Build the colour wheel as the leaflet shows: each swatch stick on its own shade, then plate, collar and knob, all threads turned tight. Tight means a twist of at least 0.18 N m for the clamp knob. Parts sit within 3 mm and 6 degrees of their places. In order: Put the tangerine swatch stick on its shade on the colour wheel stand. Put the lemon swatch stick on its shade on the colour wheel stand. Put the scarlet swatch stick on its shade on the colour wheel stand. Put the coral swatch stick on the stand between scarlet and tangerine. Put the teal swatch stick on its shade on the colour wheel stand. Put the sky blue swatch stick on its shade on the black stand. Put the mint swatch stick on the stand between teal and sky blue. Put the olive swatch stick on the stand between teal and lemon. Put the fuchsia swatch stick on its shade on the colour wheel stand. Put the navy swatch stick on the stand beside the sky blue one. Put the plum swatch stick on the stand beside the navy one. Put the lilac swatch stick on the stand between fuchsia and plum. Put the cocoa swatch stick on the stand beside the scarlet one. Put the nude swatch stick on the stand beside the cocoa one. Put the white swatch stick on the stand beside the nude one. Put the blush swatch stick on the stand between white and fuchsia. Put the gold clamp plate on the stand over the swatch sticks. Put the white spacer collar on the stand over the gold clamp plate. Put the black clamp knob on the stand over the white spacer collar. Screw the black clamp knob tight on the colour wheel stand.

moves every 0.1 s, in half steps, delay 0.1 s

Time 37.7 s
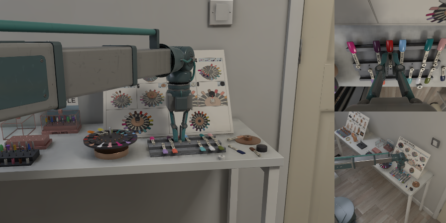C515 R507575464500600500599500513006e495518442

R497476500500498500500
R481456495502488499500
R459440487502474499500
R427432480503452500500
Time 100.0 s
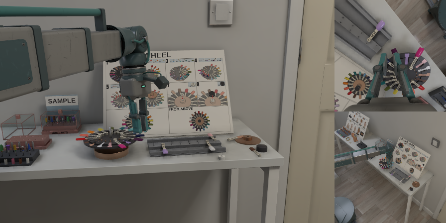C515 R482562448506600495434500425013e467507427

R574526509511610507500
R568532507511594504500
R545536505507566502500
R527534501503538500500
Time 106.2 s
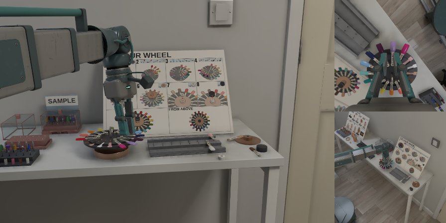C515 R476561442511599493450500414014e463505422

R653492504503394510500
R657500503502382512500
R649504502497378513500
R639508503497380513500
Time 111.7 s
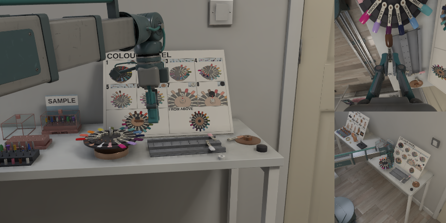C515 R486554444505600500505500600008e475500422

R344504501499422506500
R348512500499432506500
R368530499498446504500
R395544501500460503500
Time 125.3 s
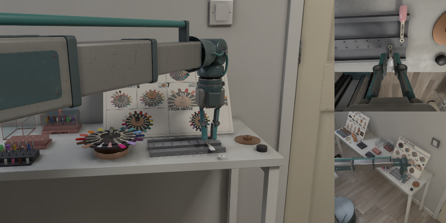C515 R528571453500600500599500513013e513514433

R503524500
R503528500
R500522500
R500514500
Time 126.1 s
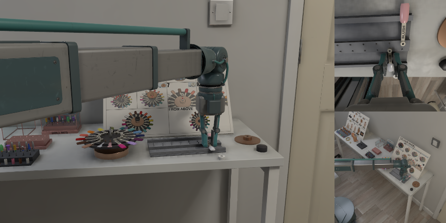C515 R528576453500600500599500513013e514518433

hold
hold
hold
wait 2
R500500500500500500497
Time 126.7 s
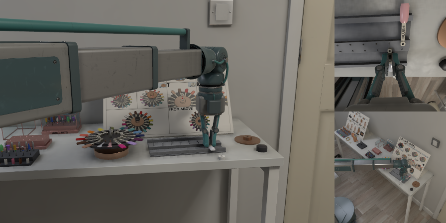C515 R528576453500600500599500513006e514518433

hold
hold
R500486500
R493472498500502500500
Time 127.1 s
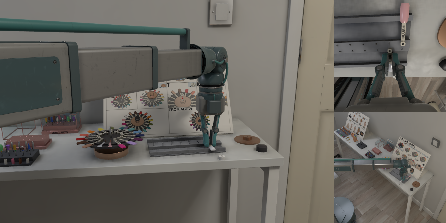C515 R528576453500600500599500513006e514518433

R465452492498504501500
R430442484497508500500
R392440475494514499500
R364448469492520499500
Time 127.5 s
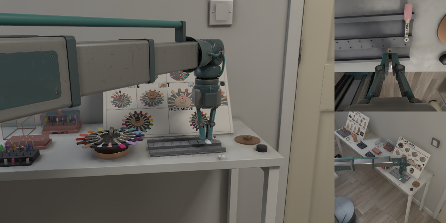C515 R524569452500600499599500511006e510513432

R347456465492524499500
R340466463490528500500
R340472463490528500500
R340476463488528502500
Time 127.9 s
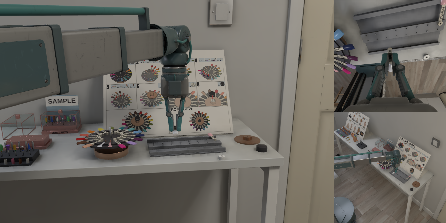C515 R497561447500600494600500496006e482505427

R339482464490528503500
R337488462490526503500
R347502465491522502500
R367516470494516502500
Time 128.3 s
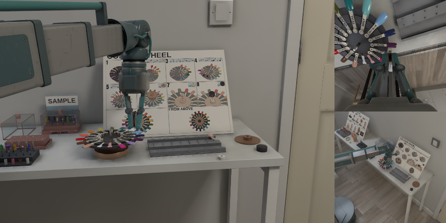C515 R471558441498599489598500481006e460503423

R408528479497510503500
R450534489
R481528495498504501500
hold
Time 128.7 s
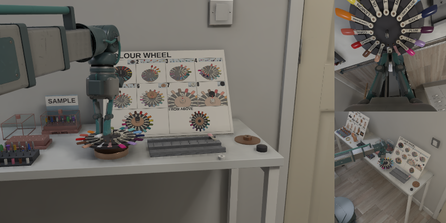C515 R456562438497599487597500476006e451508421

hold
hold
hold
R501506502
R501510502
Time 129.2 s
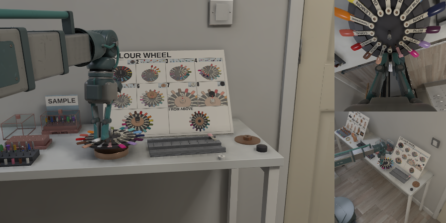C515 R456564437497599486597500475006e450508421

R501514502
R500514500
hold
R500506500500500500507
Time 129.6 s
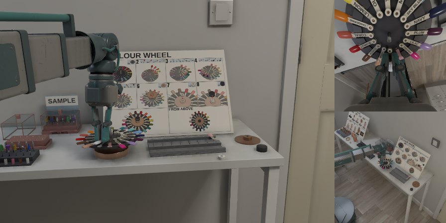C515 R456566438497599486597500475006e451510421

hold
hold
hold
hold
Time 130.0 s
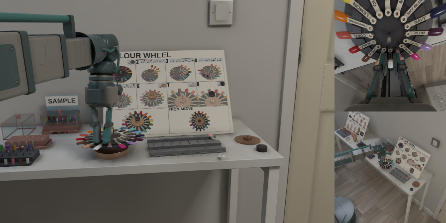C515 R456566438497599486597500475013e451510421

hold
R500488500
R507476502500498500500
R530462512502496499500
R561458525503494500500
R600464540504488499500
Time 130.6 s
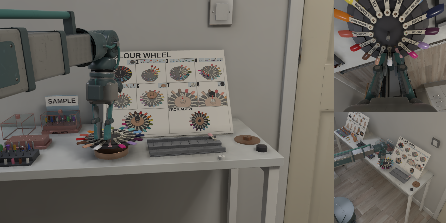C515 R458562439497599487597500476013e454506423

R627476551506484501500
R644490556507480499500
R649498559509478498500
R648504558509476498500
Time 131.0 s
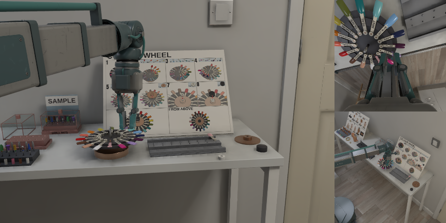C515 R478558446498599490599501485013e473503430

R645508557509476498500
R645510557509476498500
R649514559509476498500
R649520559509476498500
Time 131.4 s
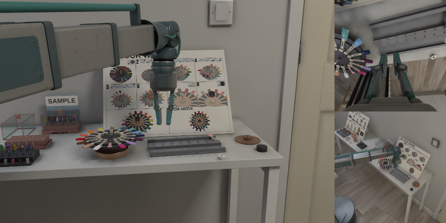C515 R502559456499600495600501498013e493504438

R648526558509478498500
R633536552507482499500
R611542544506486501500
R572546529
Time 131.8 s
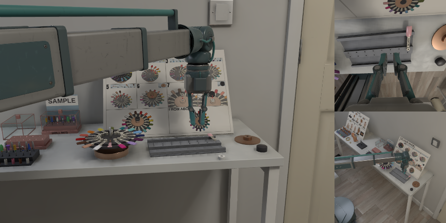C515 R526564465500600499599500510013e514509445

R540542517
R515528506502498499500
hold
hold
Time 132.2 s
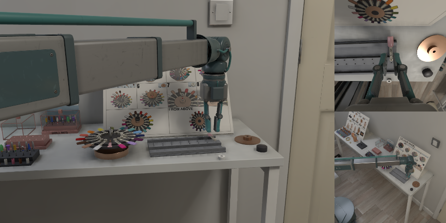C515 R533570468500600500599500513013e519513447

hold
hold
R500510500
R500522500
R500528500
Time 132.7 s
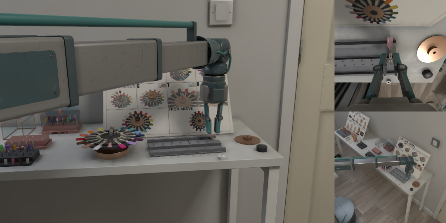C515 R533571467500600500599500513013e519514447

R501526502
R501518502
R500510500
R500506500
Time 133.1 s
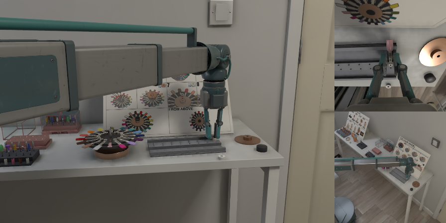C515 R533575468500600500599500513013e519518447

hold
R500502500500500500493
R500500500
hold
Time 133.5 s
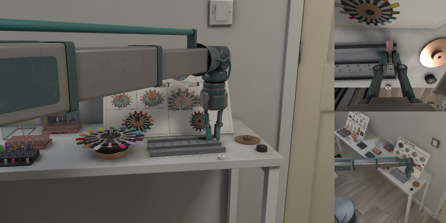C515 R533576468500600500599500513013e519518447

hold
hold
hold
R500500500500500500497
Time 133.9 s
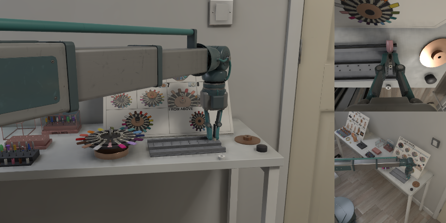C515 R533576468500600500599500513006e519518447

hold
hold
R500488500
R496476498500504500500
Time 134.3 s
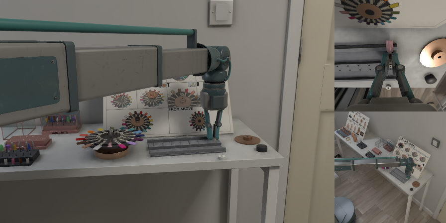C515 R533576468500600500599500513006e519518447

R480460491500520500500
R458450483503542500500
R430450472503570500500
R413456463504592499500
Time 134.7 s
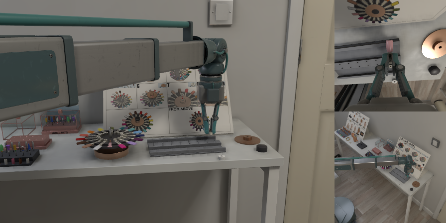C515 R529569466500600501600500499006e516513446

R405464459504610499500
R405470459506618498500
R409476461505624496500
R413482463503626497500
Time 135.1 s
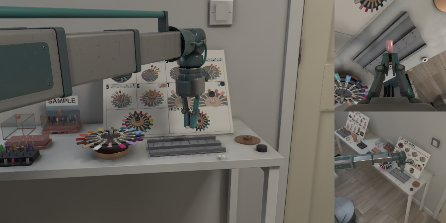C515 R512563459503600503577500436006e497507436

R416484463503626497500
R418486463502624496500
R420486465502622496500
R421488466501622494500
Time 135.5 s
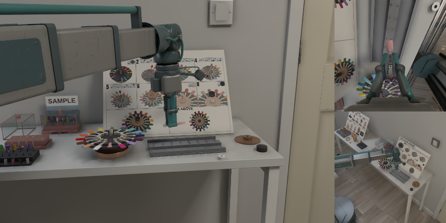C515 R498560453507600501517500401006e483505430

R420488465499622496500
R418490463498624494500
R414490462498624494500
R407492459496624495500
